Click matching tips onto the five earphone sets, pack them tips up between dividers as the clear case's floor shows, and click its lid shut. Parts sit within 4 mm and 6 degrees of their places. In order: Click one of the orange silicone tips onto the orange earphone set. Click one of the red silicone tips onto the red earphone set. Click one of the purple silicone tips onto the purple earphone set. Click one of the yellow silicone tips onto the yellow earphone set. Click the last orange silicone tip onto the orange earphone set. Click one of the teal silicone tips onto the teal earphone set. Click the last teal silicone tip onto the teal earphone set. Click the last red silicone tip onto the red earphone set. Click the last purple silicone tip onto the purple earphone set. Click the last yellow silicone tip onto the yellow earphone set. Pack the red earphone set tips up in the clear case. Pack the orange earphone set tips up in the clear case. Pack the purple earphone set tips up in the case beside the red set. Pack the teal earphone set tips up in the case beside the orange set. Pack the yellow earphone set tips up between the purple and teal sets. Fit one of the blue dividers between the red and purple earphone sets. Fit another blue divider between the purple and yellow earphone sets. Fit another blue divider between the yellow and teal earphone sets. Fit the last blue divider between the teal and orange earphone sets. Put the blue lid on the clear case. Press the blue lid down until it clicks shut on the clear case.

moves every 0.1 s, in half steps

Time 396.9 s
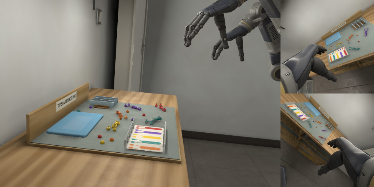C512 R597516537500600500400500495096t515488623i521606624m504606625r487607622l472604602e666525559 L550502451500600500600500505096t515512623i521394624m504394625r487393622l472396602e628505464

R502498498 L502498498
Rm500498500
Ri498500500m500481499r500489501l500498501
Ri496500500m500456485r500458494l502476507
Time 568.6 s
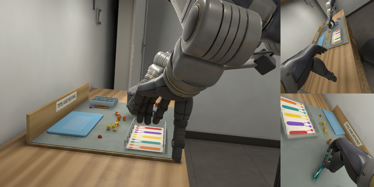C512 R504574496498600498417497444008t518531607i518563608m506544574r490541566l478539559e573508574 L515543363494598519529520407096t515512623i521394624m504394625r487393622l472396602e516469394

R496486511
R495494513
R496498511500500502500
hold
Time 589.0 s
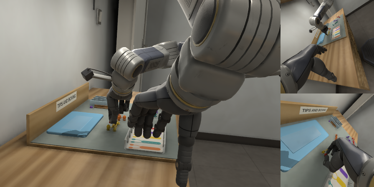C512 R485569455498600504478496597000t518535606i519555608m507544571r490541562l479539557e526515491 L514544345494598519530520407096t515512623i521394624m504394625r487393622l472396602e515469376

R557492608500488498500e514468628
R557496608500488498500e519438621
R557498608500488500500e528418615
R559500610500488498500e540424606
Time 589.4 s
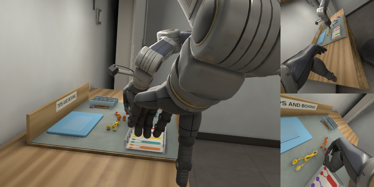C512 R497568479498600503469496595000t518535606i519555608m507544571r490541562l479539557e531503519 L514543345494598519530520407096t515512623i521394624m504394625r487393622l472396602e515469376

R559500610500488498500e558452606
R557500610500488498500e574470604
R557498608500488498500e585468598
R557498608500488500500e595464585
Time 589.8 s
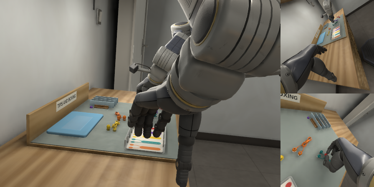C512 R510569503499600502460497592000t518535606i519555608m507544571r490541562l479539557e547494542 L514544345494598519530520407096t515512623i521394624m504394625r487393622l472396602e515469376

R557498608500488500500e612470581
R557498608500490500500e624474571
R557498608500490500500e633468556
R555498607502488500500e634460540
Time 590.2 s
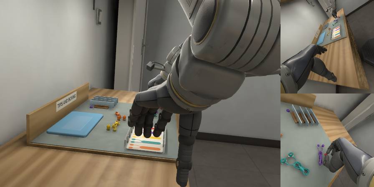C512 R522569527499600502452498588000t518535606i519555608m507544571r490541562l479539557e574487558 L514543345494598519530520407096t515512623i521394624m504394625r487393622l472396602e515469376

R553500601502488500500e628454523
R546502586500492500500e608460509
R538504569500494500500e584472500
R525504548500496502500e552484496
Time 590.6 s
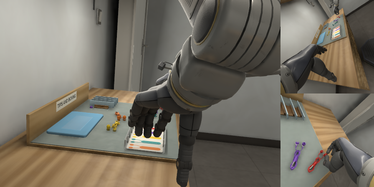C512 R531569544499600502447498584000t518535606i519555608m507544571r490541562l479539557e598478561 L514543345494598519530520407096t515512623i521394624m504394625r487393622l472396602e515469376

R514506528500498502500
R507504513
R503502503500500500500
hold
hold
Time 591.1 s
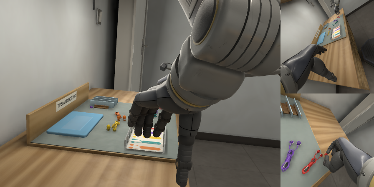C512 R532570547498600502446497584000t518535606i519555608m507544571r490541562l479539557e602478560 L514543345494598519530520407096t515512623i521394624m504394625r487393622l472396602e515469376

hold
hold
R502498498
R501498496
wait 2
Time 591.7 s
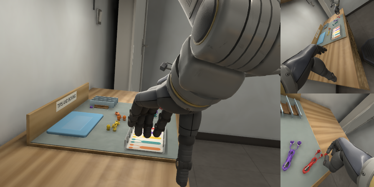C512 R532570546498600502446497584000t518535606i519556608m507544571r490541562l479539557e602478560 L514543345494598519530520407096t515512623i521394624m504394625r487393622l472396602e515469376

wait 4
R497502497
R495504495
R494508493
R496508493
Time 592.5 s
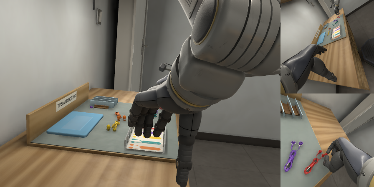C512 R531571546498600502446497584000t518535606i519556608m507544571r490541562l479539557e600479561 L514543345494598519530520407096t515512623i521394624m504394625r487393622l472396602e515469376

R499506496
R502504500
R502504502
R503504503
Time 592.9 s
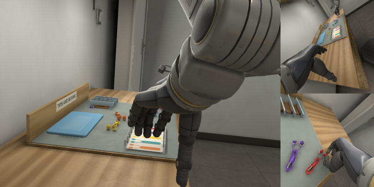C512 R531573545498600502446497584000t518535606i519556608m507544571r490541562l479539557e600481561 L514543345494598519530520407096t515512623i521394624m504394625r487393622l472396602e515469376

R501504504
hold
R502502500
hold
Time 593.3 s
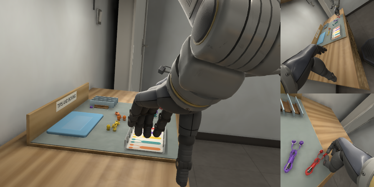C512 R531574546498600502446497584000t518535606i519556608m507544571r490541562l479539557e600481561 L514543345494598519530520407096t515512623i521394624m504394625r487393622l472396602e515469376

hold
R502500500
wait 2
Rt500501500
Ri500499500
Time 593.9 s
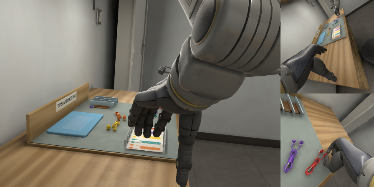C512 R531574546498600502446497584000t518535606i519556608m507544571r490541562l479539557e600482561 L514543345494598519530520407096t515512623i521394624m504394625r487393622l472396602e515469376

Rt500499500i500501500
Rt500498500i500503500
Rt500496500i499504500
Ri499507500m500500502r500500502l500500501
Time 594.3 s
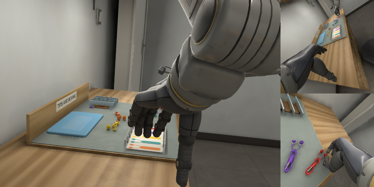C512 R531574546498600502446497584003t518533606i518558608m507544571r490541562l479539557e600482561 L514543345494598519530520407096t515512623i521394624m504394625r487393622l472396602e515469376

Rl500500502
Rm500500502
Rm500500502r500500502l500500502
hold
R502498500r500499501
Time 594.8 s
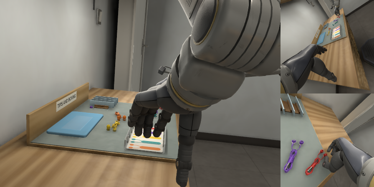C512 R531574546498600502446497584008t518531606i518564608m507543574r490541565l478539559e600482561 L514543345494598519530520407096t515512623i521394624m504394625r487393622l472396602e515469376

R504492499r500499501
R506486499
R508488500
R509492502
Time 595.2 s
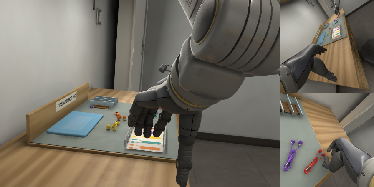C512 R532572546499600502446497584008t518531606i518564608m507543574r491540566l478539559e601480561 L514543345494598519530520407096t515512623i521394624m504394625r487393622l472396602e515469376

R506496501
hold
R502500500
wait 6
R495500497t500505500i501495500
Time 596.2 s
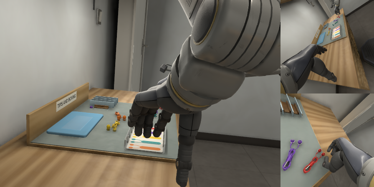C512 R532572546498600502446497584008t518531606i518564608m507543574r491540566l478539559e602480561 L514543345494598519530520407096t515512623i521394624m504394625r487393622l472396602e515469376

R488502494
Ri501495500
Ri500494500
Rt500501500i500495500
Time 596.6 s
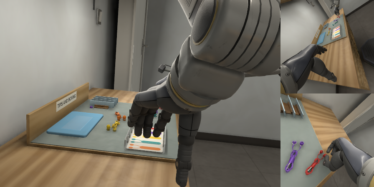C512 R530572546498600502446497584000t518535606i519557608m507544574r491540566l478539559e600481561 L514543345494598519530520407096t515512623i521394624m504394625r487393622l472396602e515469376

Rt500501500i501495499
R502500500t500502500i501495499
Rt500503500e494498499
Rt500503500i500498500
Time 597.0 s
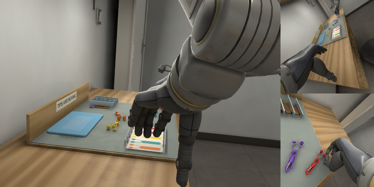C512 R530572546498600502446497584000t518537606i519551608m507544574r491540566l478539559e600481561 L514543345494598519530520407096t515512623i521394624m504394625r487393622l472396602e515469376

Rt500504500
Rt500505500
R502504500t500500499
R502512500t500502498i500497498m500500499r500500498l501500499
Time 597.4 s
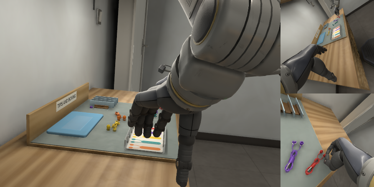C512 R531573546498600502446497584000t517540607i519552608m507544574r491540566l478539559e600481561 L514543345494598519530520407096t515512623i521394624m504394625r487393622l472396602e515469376

R502514500m500500497r500500497l501500497
R502512500t501505498i501495498
R502510500t502512494i502489494m500500497r500500497
Rt503518489i503484489m500500497r500500497l500500498
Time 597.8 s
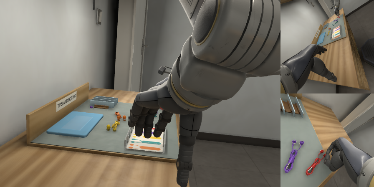C512 R530574546498600502446497584000t517540605i520550607m507544571r491540563l479539557e600482561 L514543345494598519530520407096t515512623i521394624m504394625r487393622l472396602e515469376

Ri503484489m500500497l500500498
Rm500500497r499500497l500500498
Ri503485490l500500498
R502500500t502511493i501491493m499500500r499500500l501500500
